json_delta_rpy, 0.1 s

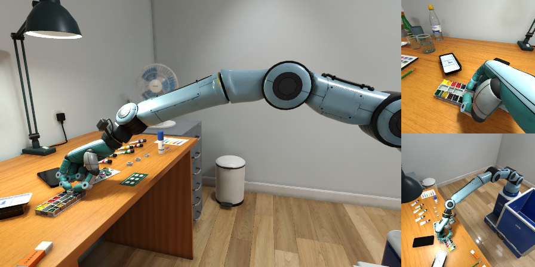R 85 982 15, -55 -1 -84, -1 100 0, 5, tips 21 39 128, 22 69 130, 8 53 77, -12 50 68, -26 49 62. Camera -373 477 328, 93 27 -25, 28 -96 -1

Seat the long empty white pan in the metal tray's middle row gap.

{"arm": {"position": {"x": 0.1, "y": 0.1, "z": -1.2}, "grip": 0.00}}
